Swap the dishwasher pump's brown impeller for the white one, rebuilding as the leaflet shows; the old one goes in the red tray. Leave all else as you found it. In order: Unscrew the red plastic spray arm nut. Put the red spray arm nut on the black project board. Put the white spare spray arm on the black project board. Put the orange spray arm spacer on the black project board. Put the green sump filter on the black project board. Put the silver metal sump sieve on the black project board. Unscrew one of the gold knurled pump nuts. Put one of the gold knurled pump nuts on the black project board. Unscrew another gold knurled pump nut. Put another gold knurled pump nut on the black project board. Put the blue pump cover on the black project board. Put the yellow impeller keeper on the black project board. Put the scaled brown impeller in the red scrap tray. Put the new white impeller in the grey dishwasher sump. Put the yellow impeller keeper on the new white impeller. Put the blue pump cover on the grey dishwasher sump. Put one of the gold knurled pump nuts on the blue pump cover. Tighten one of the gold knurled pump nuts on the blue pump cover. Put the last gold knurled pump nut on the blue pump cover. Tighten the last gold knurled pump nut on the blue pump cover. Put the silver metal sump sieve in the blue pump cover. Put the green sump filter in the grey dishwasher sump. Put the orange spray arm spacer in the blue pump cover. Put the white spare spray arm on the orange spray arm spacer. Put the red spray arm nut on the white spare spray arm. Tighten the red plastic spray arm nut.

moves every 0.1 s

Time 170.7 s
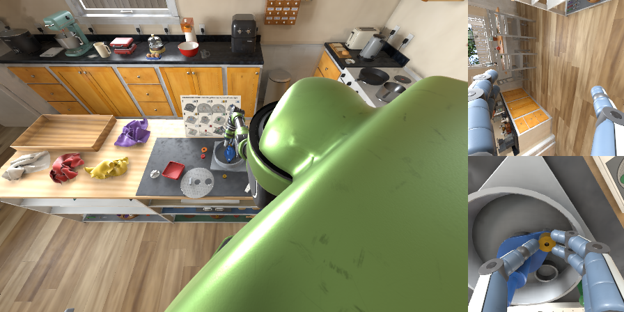C556 R491718418500600500560500580015t500482644i512515646m488515646e512634350 L362669205418557509557582494126t500575645i512426647m488426647e475660192 E446556

R500498499500507500500t500499500i500499500m500499500
R500499499500527500500t500498500i500501500m500501500
R500499499500549499500t500497500i500503500m500503500
R500499499500565500500t500498500i500504500
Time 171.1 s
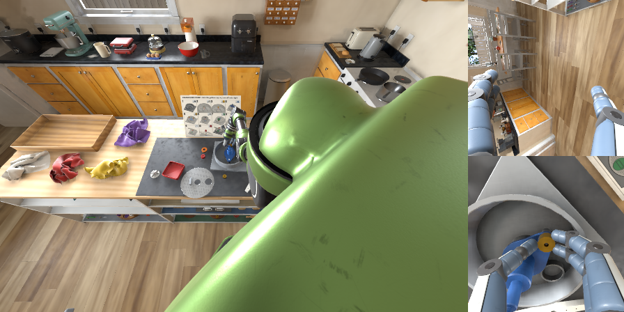C556 R491718418501600500577500563020t500479645i512517646m488517646e514638346 L362669205418557509557582494126t500575645i512426647m488426647e475660192 E446556

R500499499500572500500i500503500m500502500
R500498499501575501500t500500499
R500498499501576501500t500501500i500502500m500503500
R500498499501576501500t500500501i500502500
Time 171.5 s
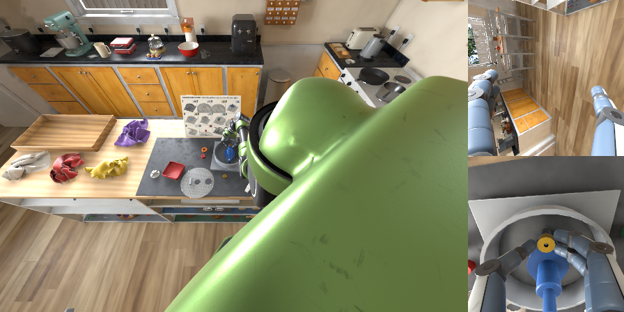C556 R492718418501600499599499486023t500479644i512520646m488519646e516650331 L362669206418557509557582494126t500575645i512426647m488426647e474660193 E446556

R500498499501571501500t500499501
R499498500502551501500
Rt500499500i500501500m500501500
R500499500502511500500t500499500
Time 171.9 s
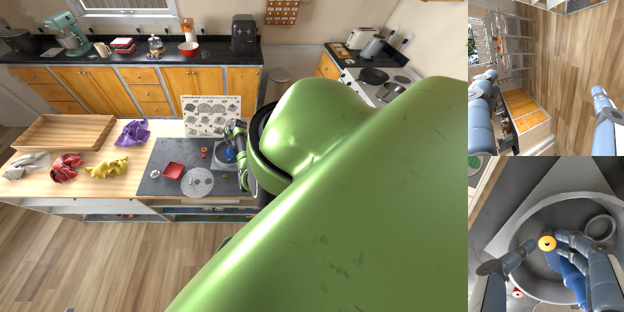C556 R491718419500600499571500429026t500478645i512521646m488521647e516655321 L362669206418557509557582494126t500575645i512426647m488426647e475660193 E446556

hold
hold
hold
R500499499
Rt500504500i500495500m500495500
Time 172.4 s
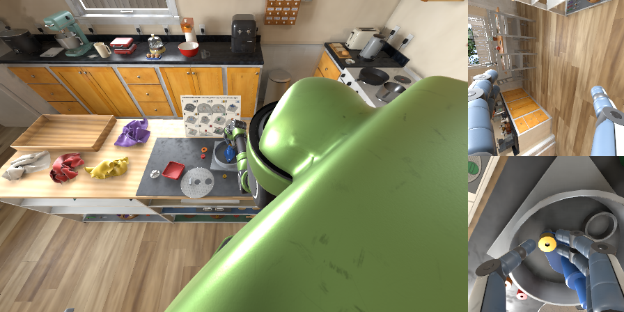C556 R491718419500600500568500427027t500477645i512522646m488522647e516655320 L362669206418557509557582494126t500575645i512426647m488426647e475660193 E446556

R500499499500498500500
R500499499500497500500t500504500m500495500
R501499499500496500500t500504500i500495500m500495500
R501499499500495500500t500504500i500500499m500499500
